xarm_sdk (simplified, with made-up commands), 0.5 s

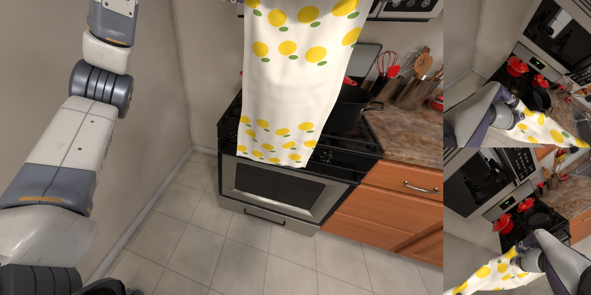R 582 -81 1438, 32 84 -45, 82 -48 -32, 0, tips 16 42 125, 23 54 127, 5 50 126, -12 47 122, -27 49 110. L 584 117 1437, 32 -83 -45, -81 -49 32, 0, tips 15 -37 125, 22 -51 126, 2 -46 125, -12 -47 122, -28 -49 110. Base. Head 19 41. Camera 130 28 1400, 71 25 -65, 33 -94 0
right.set_servo_cartesian([581.9, -81.1, 1437.6, -144.5, -56.6, 28.7])
right.set_gripper_position(0)
right.move_thumb(16.0, 42.1, 125.5)
right.move_index(23.1, 54.4, 126.8)
right.move_middle(5.2, 50.4, 125.7)
right.move_ring(-12.5, 47.5, 122.0)
right.move_little(-27.2, 48.9, 109.6)
left.set_servo_cartesian([584.1, 117.2, 1437.1, 144.3, -56.4, -28.2])
left.set_gripper_position(0)
left.move_thumb(15.4, -37.3, 124.9)
left.move_index(21.8, -50.5, 125.7)
left.move_middle(2.5, -46.2, 124.8)
left.move_ring(-12.4, -47.3, 121.9)
left.move_little(-27.6, -48.9, 109.6)
base.move(0.0, 0.0, 0.0)
head.move(19.3, 40.9)

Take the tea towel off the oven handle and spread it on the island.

right.set_servo_cartesian([582.1, -81.0, 1487.2, -144.5, -56.7, 28.7])
right.move_thumb(19.7, 77.5, 107.0)
right.move_index(18.6, 31.7, 116.6)
right.move_middle(5.1, 40.9, 120.7)
right.move_ring(-12.5, 47.4, 122.0)
right.move_little(-27.0, 49.7, 109.5)
left.set_servo_cartesian([584.1, 117.3, 1486.4, 144.3, -56.5, -28.2])
left.move_thumb(19.0, -71.5, 108.0)
left.move_index(18.5, -29.5, 115.9)
left.move_middle(4.5, -38.4, 120.0)
left.move_ring(-12.4, -47.4, 121.9)
left.move_little(-27.9, -49.8, 109.5)
